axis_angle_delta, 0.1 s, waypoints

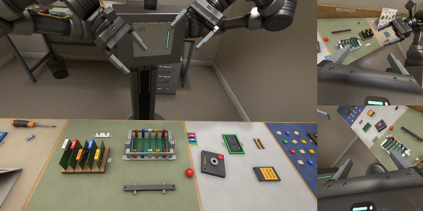R 402 -146 388, 30 63 -72, 69 -66 -29, 110. L 393 38 455, 26 -77 -58, -79 -51 33, 110. Base. Camera 872 -223 639, -66 26 -71, 29 95 7

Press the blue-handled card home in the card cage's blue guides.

right position: 1.6 -0.6 -1.9; rotation: -0.20 0.45 -0.87 6.5
left position: 0.0 0.0 0.0
base: 0.0 0.0 0.0
